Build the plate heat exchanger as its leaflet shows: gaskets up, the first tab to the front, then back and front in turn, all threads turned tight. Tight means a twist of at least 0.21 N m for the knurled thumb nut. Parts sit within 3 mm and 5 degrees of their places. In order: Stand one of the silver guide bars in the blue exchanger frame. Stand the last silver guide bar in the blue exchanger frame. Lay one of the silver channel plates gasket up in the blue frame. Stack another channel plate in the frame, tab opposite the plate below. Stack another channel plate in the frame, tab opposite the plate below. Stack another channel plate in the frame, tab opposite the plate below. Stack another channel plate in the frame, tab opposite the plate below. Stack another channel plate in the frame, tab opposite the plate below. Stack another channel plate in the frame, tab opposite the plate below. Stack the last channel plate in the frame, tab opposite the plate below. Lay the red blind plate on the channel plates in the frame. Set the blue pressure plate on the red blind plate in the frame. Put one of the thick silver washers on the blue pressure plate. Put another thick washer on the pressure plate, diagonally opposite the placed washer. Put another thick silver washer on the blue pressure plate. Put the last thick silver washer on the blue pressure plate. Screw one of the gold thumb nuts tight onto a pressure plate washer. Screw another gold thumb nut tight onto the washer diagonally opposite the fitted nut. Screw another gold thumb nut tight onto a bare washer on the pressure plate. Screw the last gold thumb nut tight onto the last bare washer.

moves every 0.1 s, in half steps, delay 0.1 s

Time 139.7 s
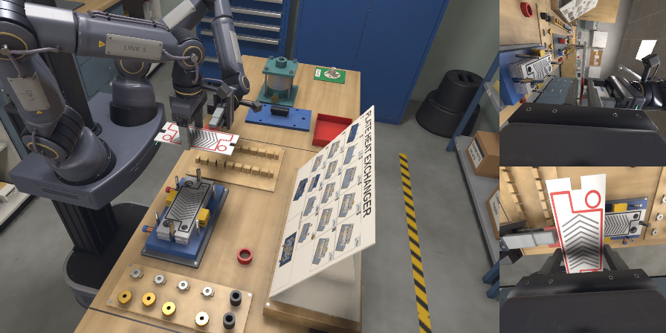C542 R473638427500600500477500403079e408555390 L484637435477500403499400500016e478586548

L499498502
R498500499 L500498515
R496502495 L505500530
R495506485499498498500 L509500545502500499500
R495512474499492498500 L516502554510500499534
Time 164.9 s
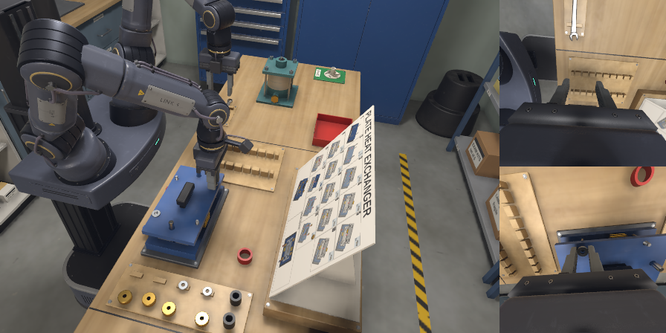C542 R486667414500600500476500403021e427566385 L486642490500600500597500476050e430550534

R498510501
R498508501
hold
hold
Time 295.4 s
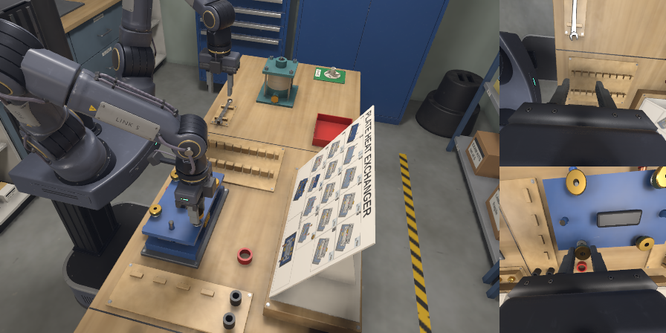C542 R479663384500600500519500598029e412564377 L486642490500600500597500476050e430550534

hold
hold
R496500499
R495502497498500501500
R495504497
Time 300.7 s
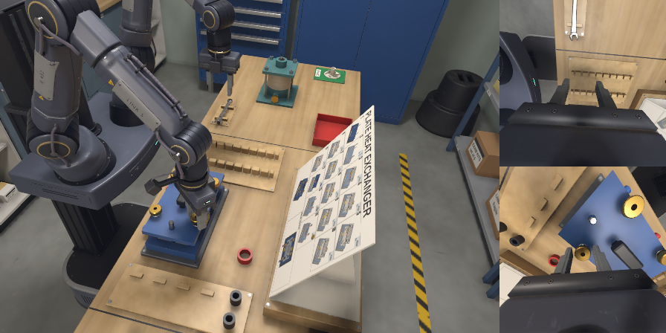C542 R479666383500600499432500574039e425556408 L486642490500600500597500476050e430550534

R498498501500380500500
R498498501502378499500
R498498501501378502500
R498498501501380502500
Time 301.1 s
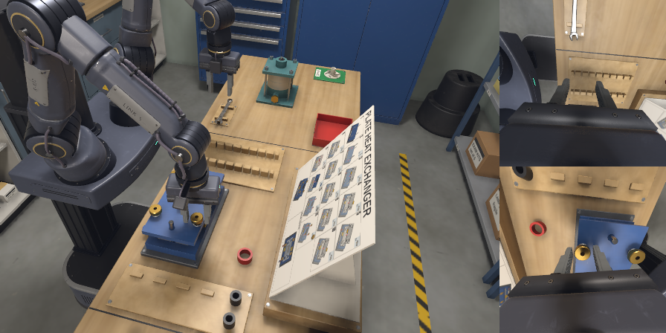C542 R479666383500600500400500494039e421556400 L486642490500600500597500476050e430550534

R498498501500378500500
R498500501500376500500
R498500501500378500500
R498498501501378502500
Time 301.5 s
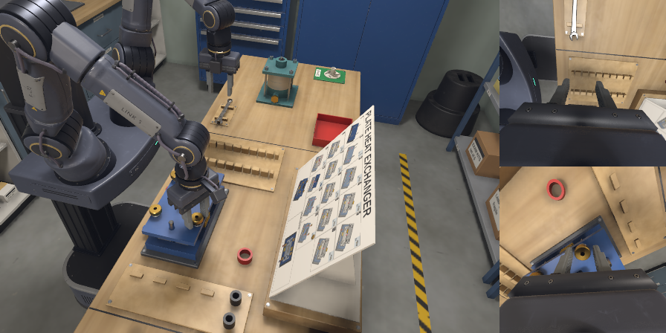C542 R479666383500600499453499412039e419558393 L486642490500600500597500476050e430550534

R498498501501380502500
R498498501500376500500
R498498501500378500500
R498500501500380500500
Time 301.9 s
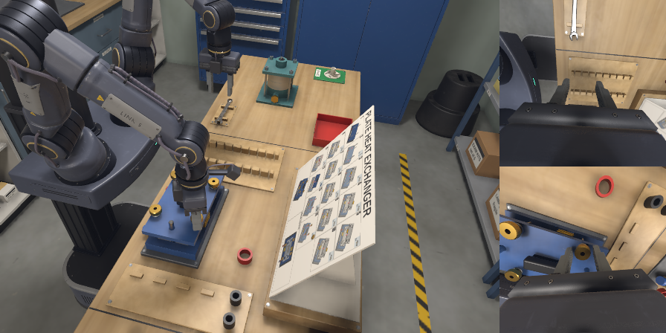C542 R479666383500600499539499408039e417559388 L486642490500600500597500476050e430550534

R499500502500380500500
R498500501501378502500
R498498501501376502500
R498498501500378500500
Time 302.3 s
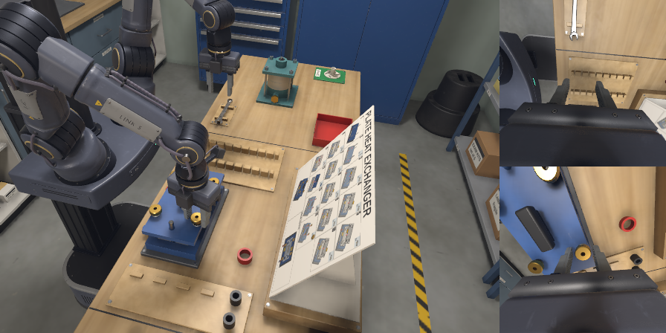C542 R479666383499600500596500472039e416561384 L486642490500600500597500476050e430550534

R498498501500378500500
R498498501500378500500
R500500500500378500500
R499500502500378500500
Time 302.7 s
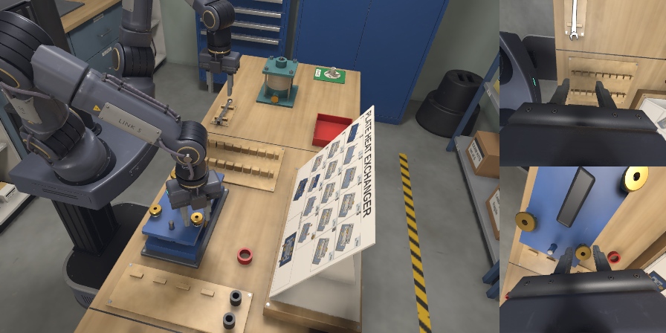C542 R479666383500600499587500549039e415562381 L486642490500600500597500476050e430550534

R499498502501380502500
R498498501501384502461
R498498501500426500500
hold
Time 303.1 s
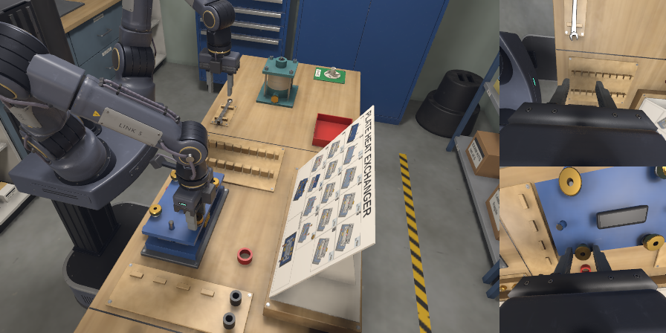C542 R479666383500600499520501598036e413565376 L486642490500600500597500476050e430550534

R498498501500496500500
hold
hold
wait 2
R498498501500550500500
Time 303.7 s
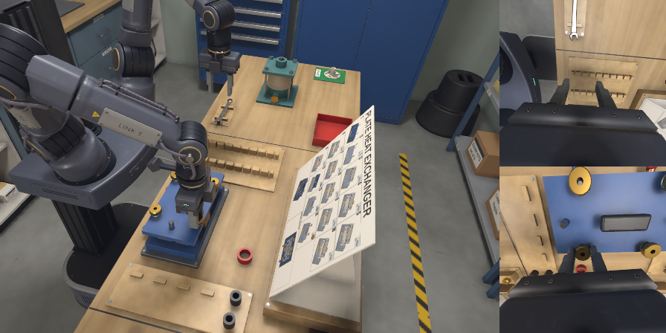C542 R479666383500600499518501598029e413565376 L486642490500600500597500476050e430550534

R498498501499600498500
R498500501499622498500
R498500501499622498500
R498500501499622498500
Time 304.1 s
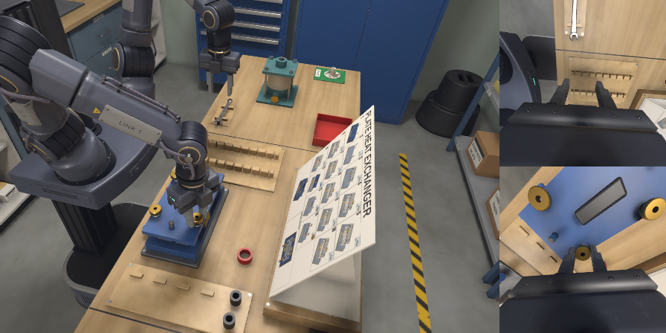C542 R479666383500600500576501565029e414563379 L486642490500600500597500477050e430550534

R498500501499622498500
R498500501499620498500
R498500501499624498500
R498498499499622498500
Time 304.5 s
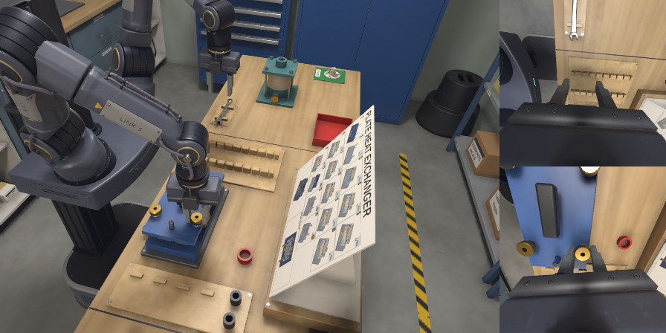C542 R479666383500600500598500481029e415561383 L486642490500600500597500476050e430550534

R498498499499620498500
R498498499498620499500
R498498501498624499500
R498498501498622499500
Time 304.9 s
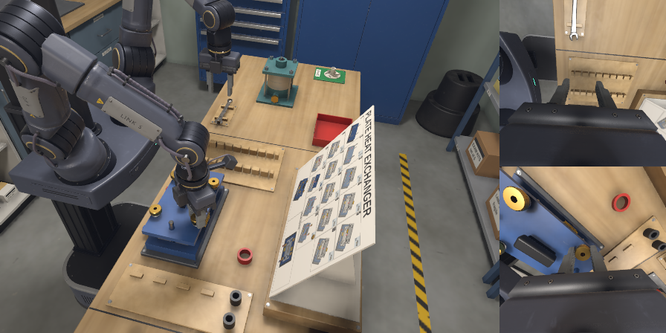C542 R479666383500600500547500412029e417560387 L486642490500600500597500477050e430550534

R496498501498622499500
R496498501498622499500
R496500501498624501500
R496500501500622500500
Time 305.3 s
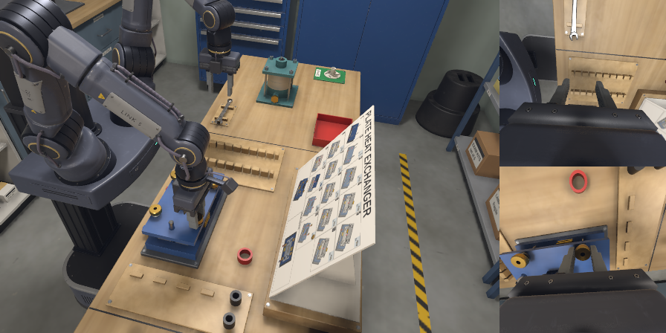C542 R479666383500600500449500414029e419558393 L486642490500600500597500476050e430550534

R496500501498620501500
R496500501498620501500
R496500501500622500500
R496500501500622500500
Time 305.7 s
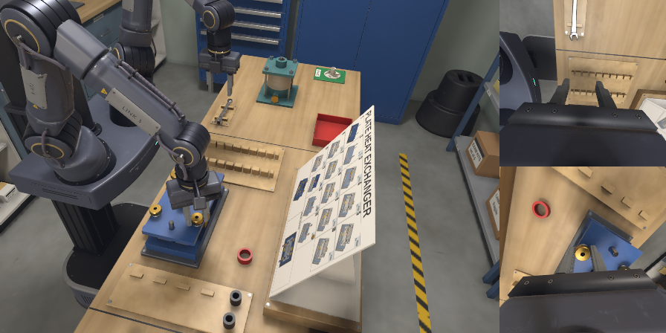C542 R479666383500600500401500485029e421557398 L486642490500600500597500476050e430550534

R496500501500622500500
R499500502500620500500
R499500502500624500500
R499500502500620500500
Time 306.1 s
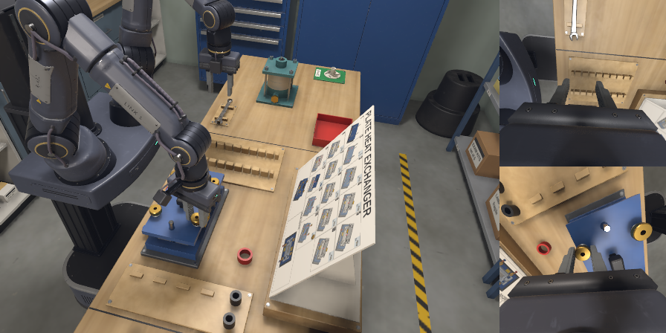C542 R479666383500600500420500560029e423556403 L486642490500600500597500476050e430550534

R498500501498620501500
R498500501498622501500
R498500501500614500510
R498498501500572500500
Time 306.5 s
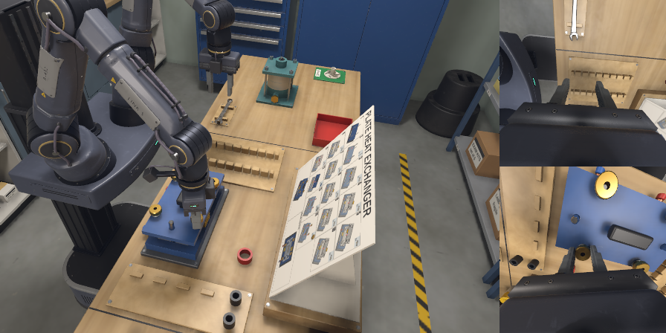C542 R479666383500600500495500600029e426556412 L486642490500600500597500476050e430550534

R498498501498528501500
hold
hold
R498500501500500500500
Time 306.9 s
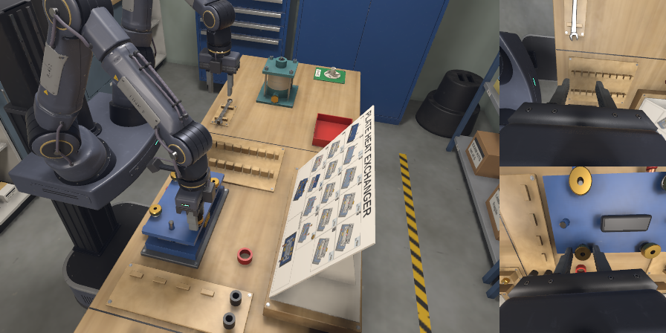C542 R479666383500600499517501599039e428557415 L486642490500600500597500476050e430550534

R498500501500492500500
R498500501500450500500
R498498501500404500500
R498498501500382500500
R498498501500378500500
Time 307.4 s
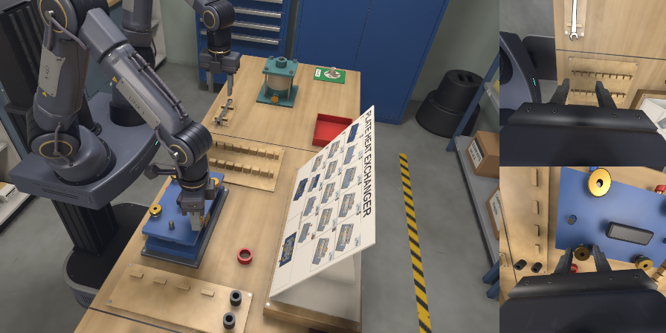C542 R479666383500600499483501598039e427556412 L486642490500600500597500476050e430550534

R498498501500378500500
R498498501501378502500
R498498501501378502500
R500498500502378499500
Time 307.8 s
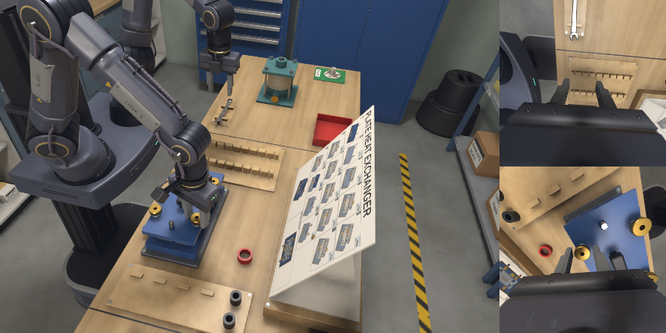C542 R479666383500600499412500548039e423556403 L486642490500600500597500476050e430550534

R498500501502380499500
R498500499500380500500
R498498501500376500500
R498498501500378500500
